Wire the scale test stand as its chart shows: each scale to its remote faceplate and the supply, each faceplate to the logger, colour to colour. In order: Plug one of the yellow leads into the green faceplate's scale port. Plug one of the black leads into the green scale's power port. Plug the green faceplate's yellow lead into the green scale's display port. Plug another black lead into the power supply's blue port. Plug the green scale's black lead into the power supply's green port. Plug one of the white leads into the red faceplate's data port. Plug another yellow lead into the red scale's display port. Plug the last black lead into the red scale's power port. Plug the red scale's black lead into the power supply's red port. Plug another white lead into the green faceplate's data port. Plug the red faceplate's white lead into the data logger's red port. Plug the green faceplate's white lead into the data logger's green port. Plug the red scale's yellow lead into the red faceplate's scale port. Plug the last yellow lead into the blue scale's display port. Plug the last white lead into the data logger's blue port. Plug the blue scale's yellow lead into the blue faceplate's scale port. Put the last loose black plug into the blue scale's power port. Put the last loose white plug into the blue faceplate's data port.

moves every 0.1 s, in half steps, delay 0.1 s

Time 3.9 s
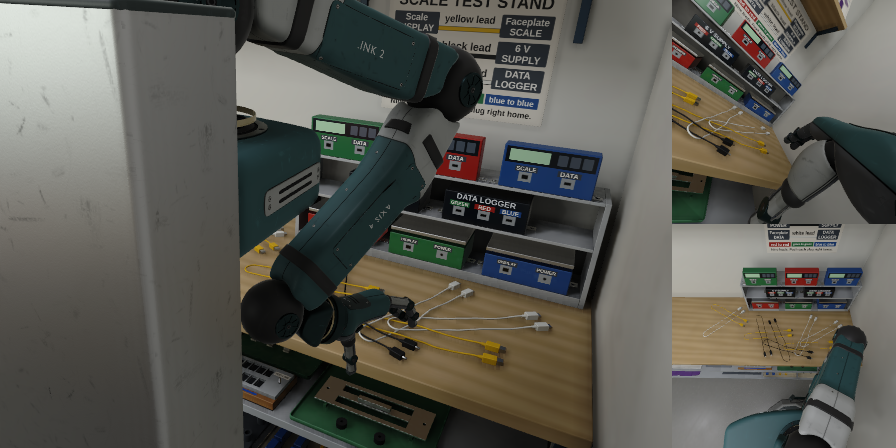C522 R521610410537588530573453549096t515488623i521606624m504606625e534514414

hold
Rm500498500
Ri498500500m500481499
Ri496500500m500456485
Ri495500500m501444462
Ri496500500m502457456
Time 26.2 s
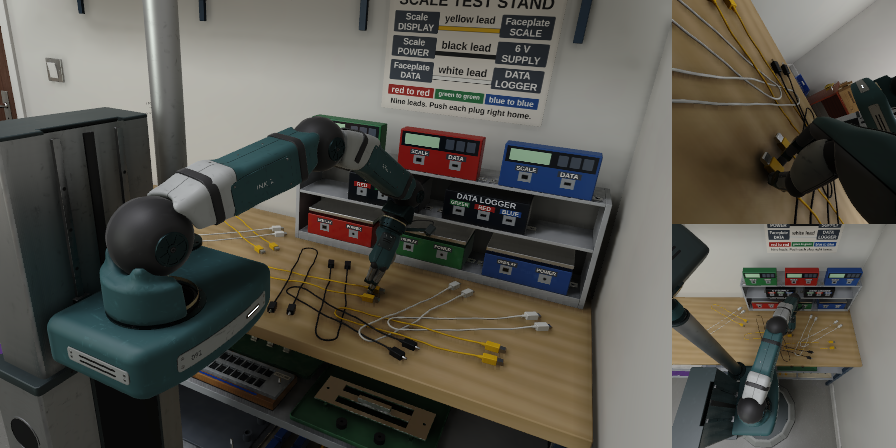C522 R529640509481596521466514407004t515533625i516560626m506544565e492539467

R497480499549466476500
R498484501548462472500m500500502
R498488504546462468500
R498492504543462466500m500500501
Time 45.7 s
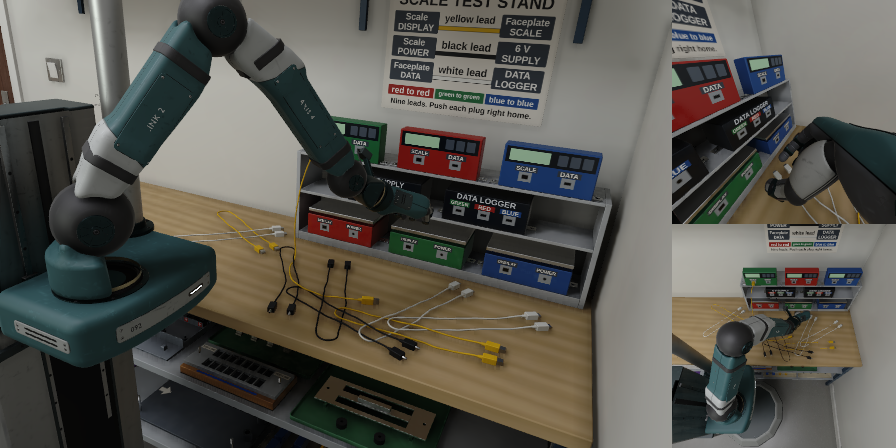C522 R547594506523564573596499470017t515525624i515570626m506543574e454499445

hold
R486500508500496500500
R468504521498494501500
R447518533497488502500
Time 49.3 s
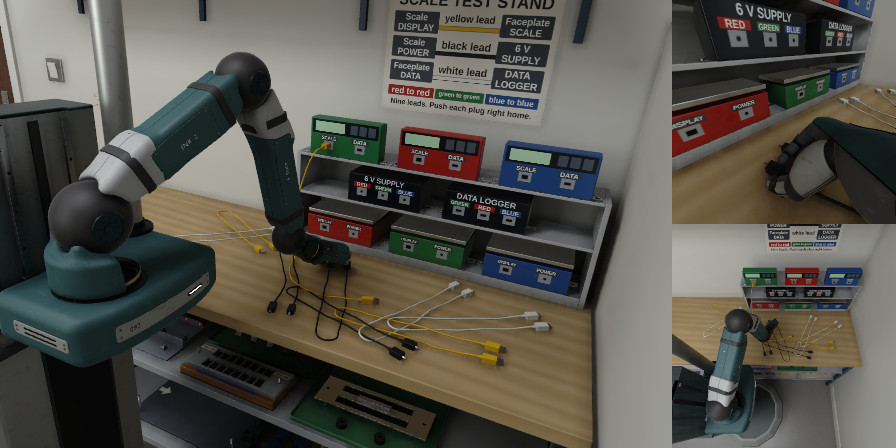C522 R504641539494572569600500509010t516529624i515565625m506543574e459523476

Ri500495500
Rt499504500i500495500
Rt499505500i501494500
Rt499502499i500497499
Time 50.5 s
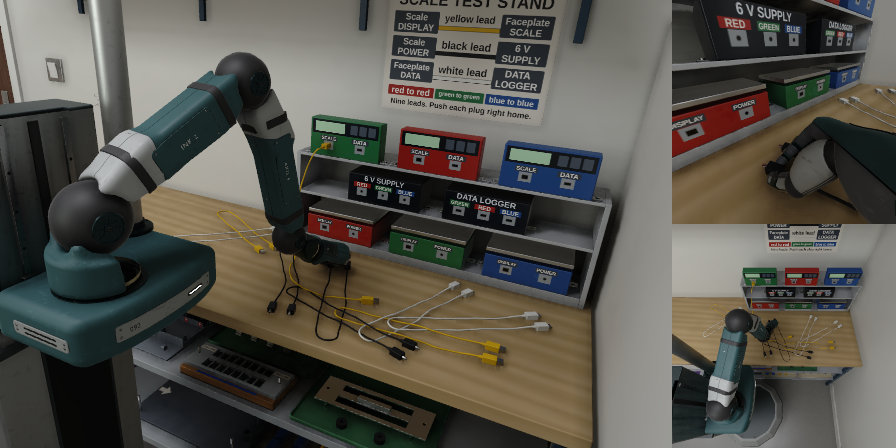C522 R504641539493572569600500509004t516533624i516560625m507544569e459523476

Rm500500497
Ri502490497m500500497
hold
Rm500500497
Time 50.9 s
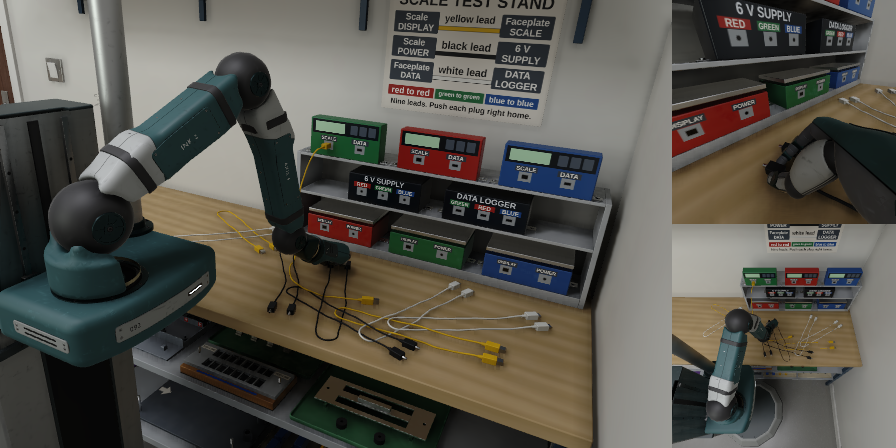C522 R504641539493572569600500509004t516533624i516560625m507544565e459523476

R500500500
hold
R500498500t499506498i500493498m500501499
R500492500t499503499i500496499m500501501
R498484501m500500503
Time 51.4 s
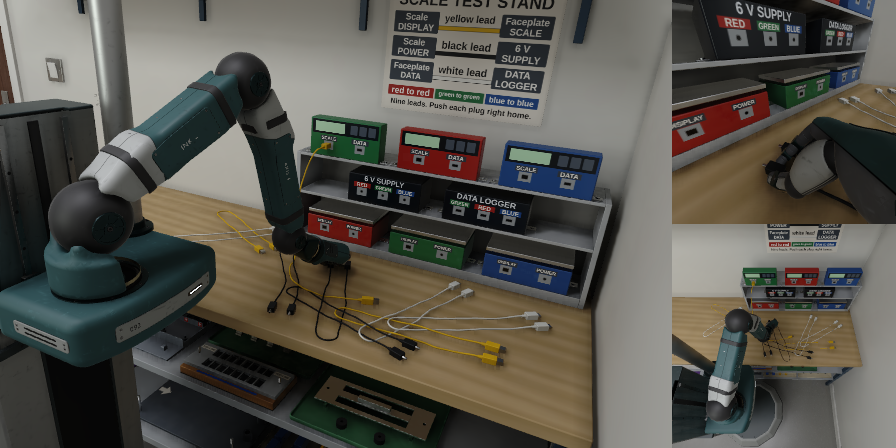C522 R504641539493572569600500509004t516533624i516560625m507544563e459522476

R495476503500498500500t501504500
R490474506m500499503
R483486510500496500500
R477502511502496499500
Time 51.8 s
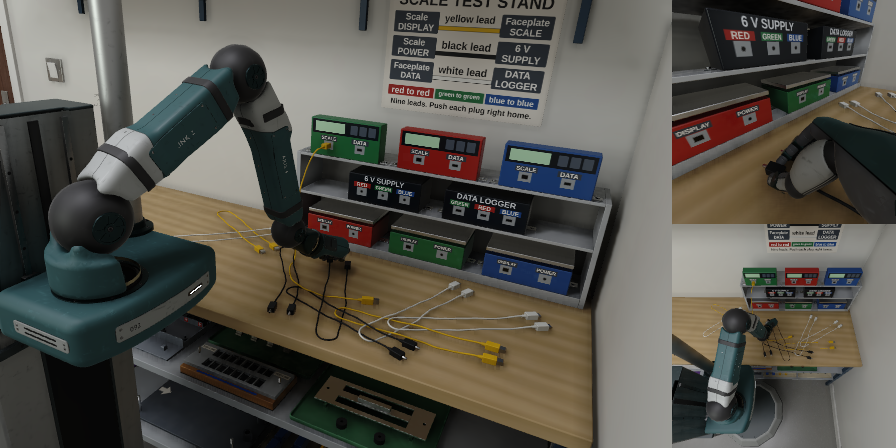C522 R503636540493572569599500510005t516533625i516560625m507544566e457519475

R481518511506498499500
R489526509513502502500
R493526511530510504500
R495522512546514503500
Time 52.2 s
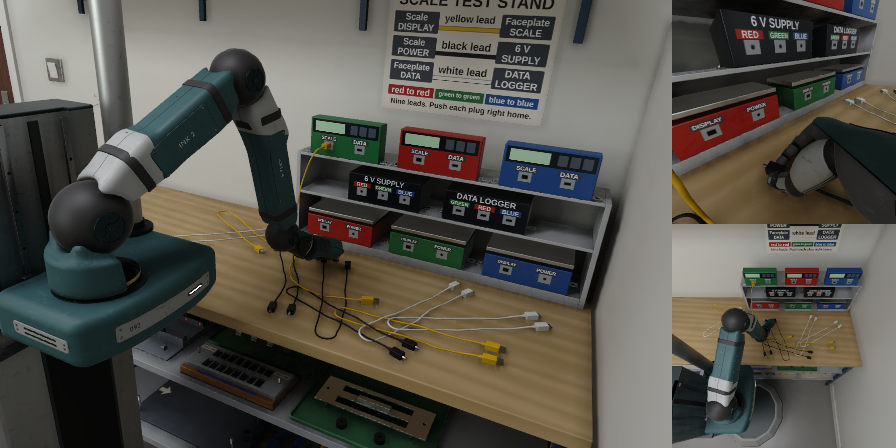C522 R499640543493567574600500510004t516533625i516560626m507543567e458525479

R496516509545512502500m500500501
R500508507536508502500
R500504504522504501500
hold
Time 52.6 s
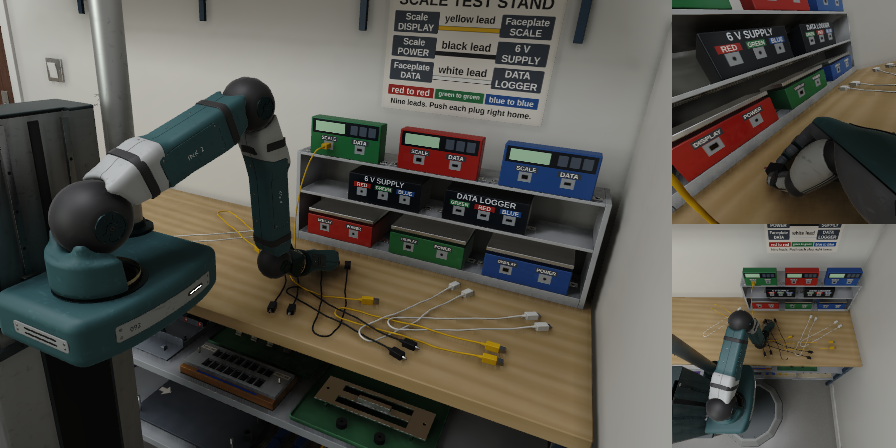C522 R499642545499542591600500502004t516533625i516560626m507543567e461536484

R500500500503500501500
hold
R500500500500500500500
hold
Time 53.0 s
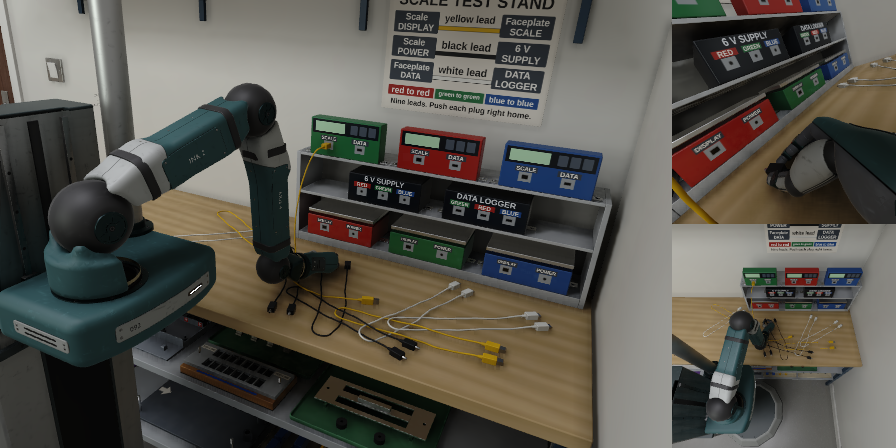C522 R499642546499541591600500501004t516533625i516560626m507543567e461537484

R502498499
R502490499t500507498i501493498
R501478497m500501499
R505456493501502502500m500501498
R514436485502504503500t501507498
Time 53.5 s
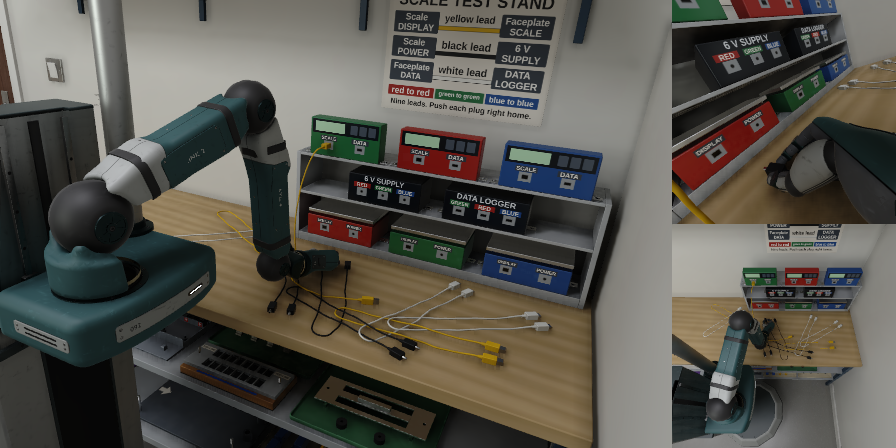C522 R499639545499541591600500501004t516533625i516560625m507544567e460532482

R524422474501508506500
R533412465502512508500
R537406460502514508500
R541410460501514509500m500500499
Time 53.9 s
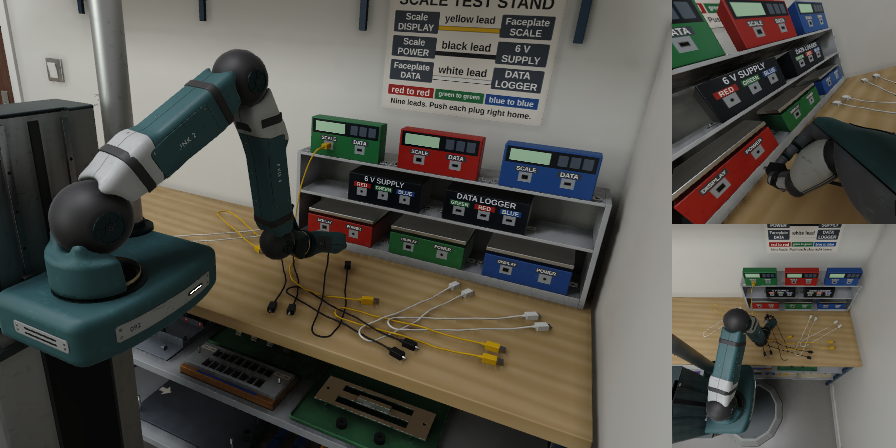C522 R505621539504539592600505493004t516534625i516560626m507544566e456515471

R553430456501516509500t501508498i501491498m500500498
R564454451502518508500t501507498i501492498
R579478449504520507500
R592496447503522505500
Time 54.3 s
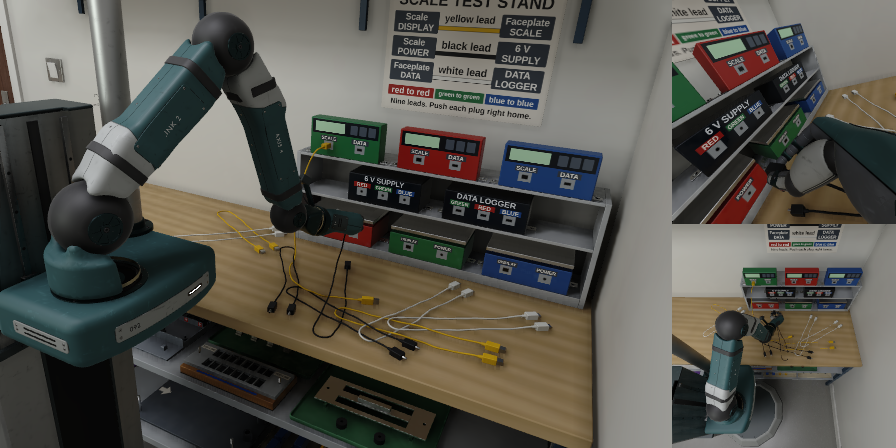C522 R518607529513539591597512481004t516534625i515560626m507544564e455507460

R600504445500522504500t500507498i501493498
R602506445500520504500t500509497i501491497
R602506445502520503500t501510497i502490497
R600508449502520503500t501511496i502488496
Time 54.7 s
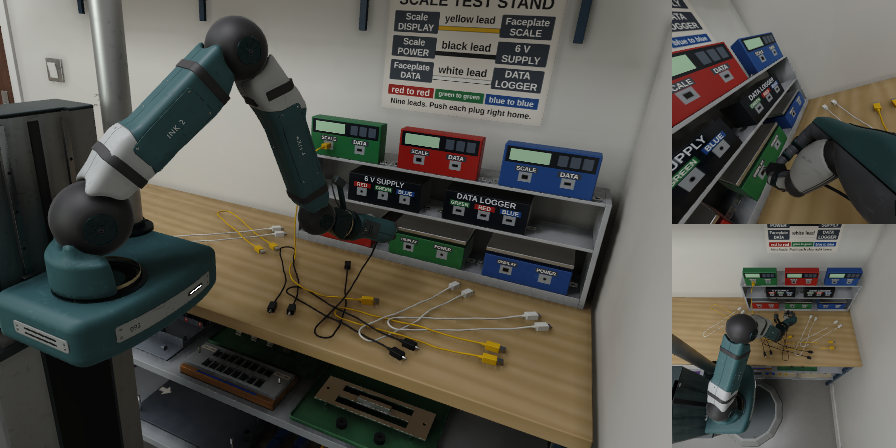C522 R539608518526538589593516466004t516534624i516560626m507544564e463510456

R591518461502516503500t501513496i502487496m500501499
R577530476502512503500t501514495i502486495
R558546496502506503500i502485495
R543558514502502503500
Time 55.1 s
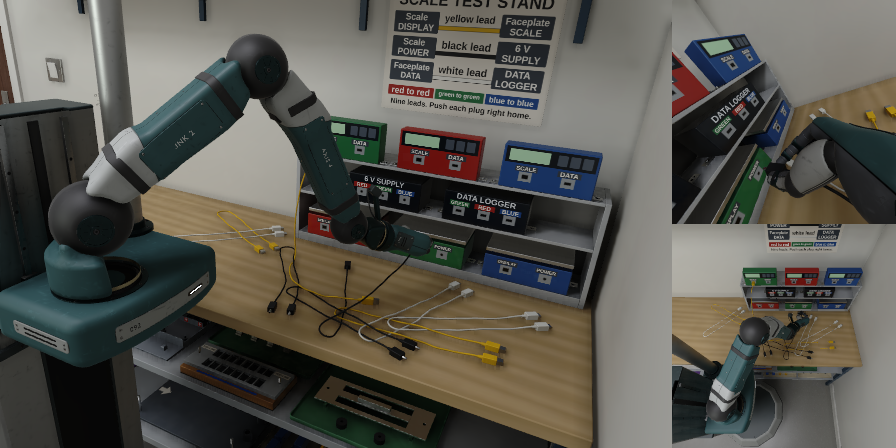C522 R557613512533537587588519458004t516534624i516560626m507545563e472519456

R536564526502500503500
R531560530502500503500
R528548532
R524534533501498502500
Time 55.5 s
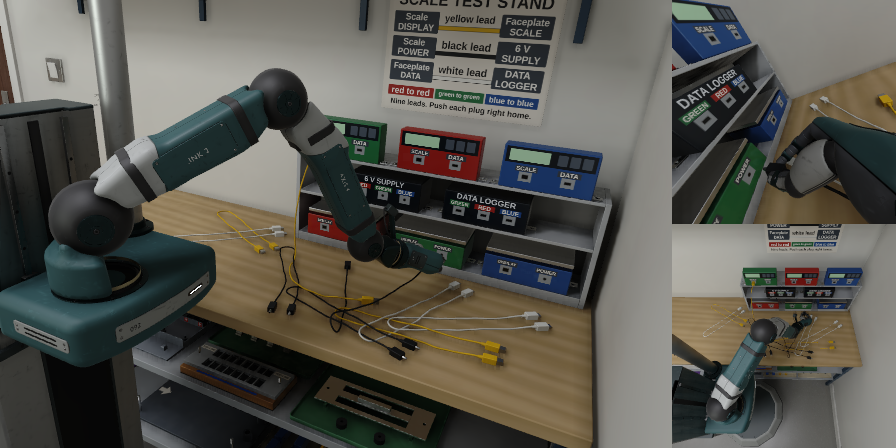C522 R565626518533537587588522458004t516534624i516560626m507545563e478532460

R520520535
R518506531500498500500
R513500522500498500500
R506498515t501510497i502489496
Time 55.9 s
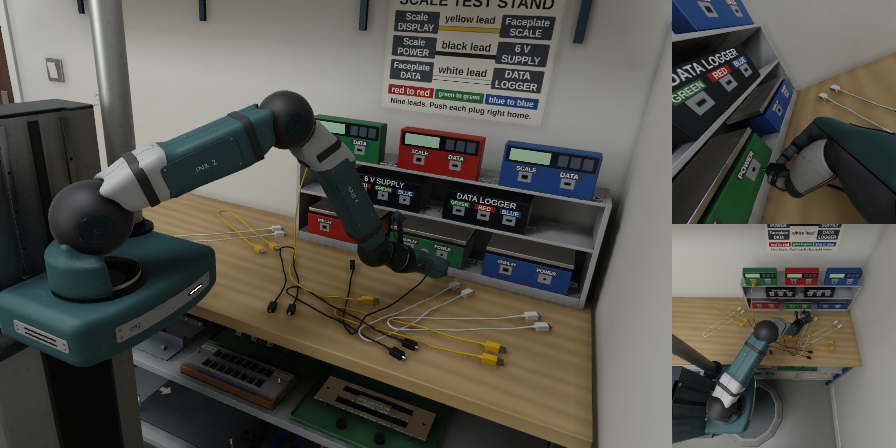C522 R569630526531537588588523459004t516534624i516560626m507545563e480537463

Rt500506499i501493498
R501500502m500499501
hold
hold
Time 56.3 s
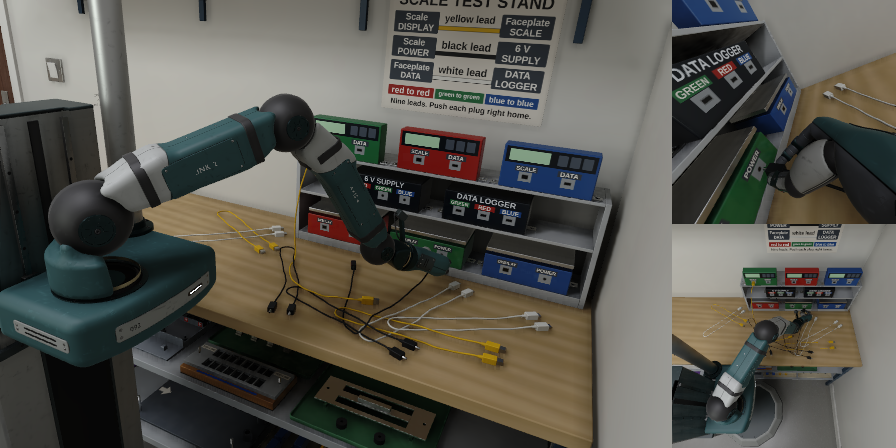C522 R570630527530537588589523460004t516533625i516560626m507545563e480538463

hold
hold
hold
hold
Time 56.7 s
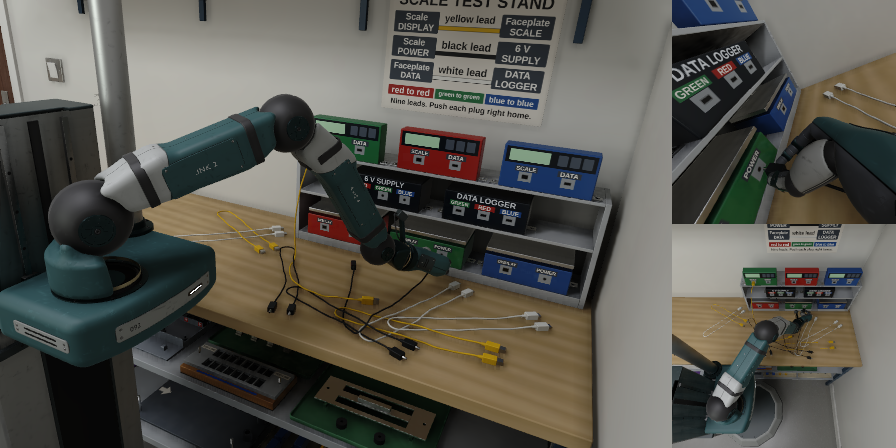C522 R570630527530537588589523460004t516533625i516560626m507544564e480538463

R502498503494498506500
R506496506488498511500
R507494508487498514500t501508498
R507494508488498516500t501507498
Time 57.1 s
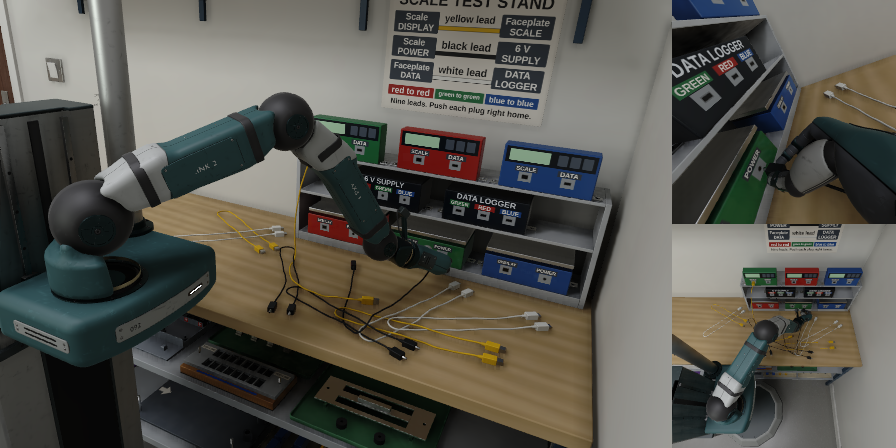C522 R570630528527543586588526460004t516533625i516560626m507544564e479536463

R506496506492498509500
R505498504t501508498
R503500505t501507498
R503500505
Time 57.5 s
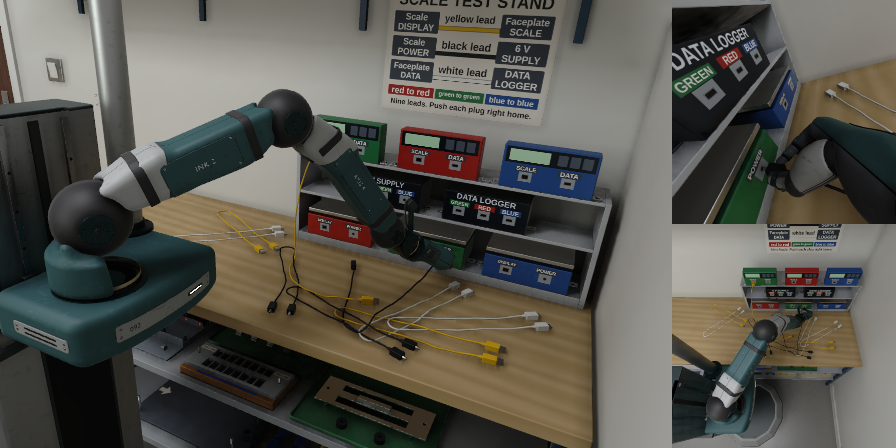C522 R571629529524548584587529459004t516533625i515560626m507544564e479536463

R503498505
R503498505
R502500503
R502500503500500500500
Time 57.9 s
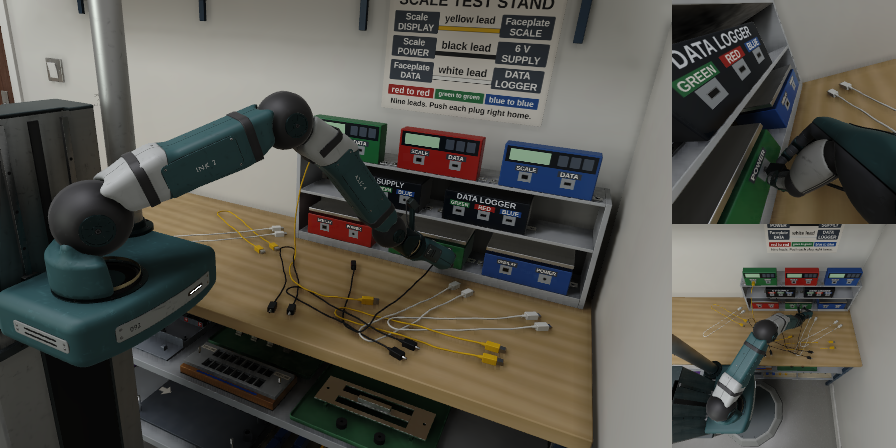C522 R572629530523548584587529459004t516533625i515560626m507544564e479537464

Rt500508497i501491497
Rt501510497i502490497
Rt501511497i502488496m499500499
Rt501513496i502487495
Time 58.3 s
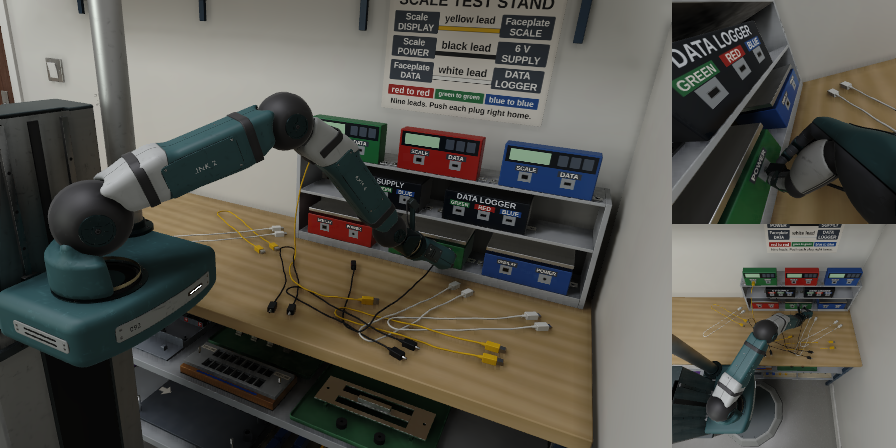C522 R572629530523548584587529459004t516534624i516560626m507544564e479537464

R501498502501502502500t502517495i503483494
R500502504508506507500t503526490i505475489
R500504507517512509500t503528488i505473487
R500504507514510508500i505472487
